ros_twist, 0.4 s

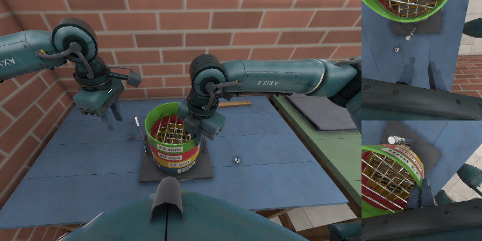R 355 -69 190, 1 1 -100, -71 -70 -2, 4. L 399 160 241, 0 1 -100, -96 27 0, 28. Base. Head -4 46. Camera 110 -6 532, 69 -5 -72, -7 -100 0

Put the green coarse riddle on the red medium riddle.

right_twist: {linear: {x: 0.000, y: 0.000, z: -0.003}, angular: {x: -0.02, y: 0.02, z: 0.00}}
right_gripper: {position: 0.028}
left_twist: {linear: {x: 0.000, y: 0.000, z: 0.000}, angular: {x: 0.00, y: 0.00, z: 0.00}}
left_gripper: {position: 0.028}
cmd_vel: {linear: {x: 0.000, y: 0.000}, angular: {z: 0.000}}
head: {pan: 0.00, tilt: 0.00}
